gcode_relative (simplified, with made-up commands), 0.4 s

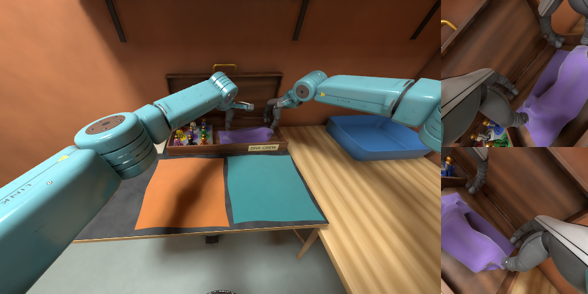R 705 -241 73, 2 4 -100, 98 21 3, 34, tips 15 22 125, 21 71 125, 4 72 125. L 701 -65 77, 6 -1 -100, -98 19 -6, 45, tips 15 -17 124, 21 -76 126, 4 -77 125. Base. Head -3 43. Camera 185 -4 426, 73 -4 -68, -5 -100 0

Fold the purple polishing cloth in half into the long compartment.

T1 G91 G1 X0.0 Y0.2 Z-20.6 A0.2 B0.2 C0.2 S34.2
T2 G91 G1 X-4.9 Y-7.8 Z-22.2 A0.0 B-0.1 C-0.4 S44.8
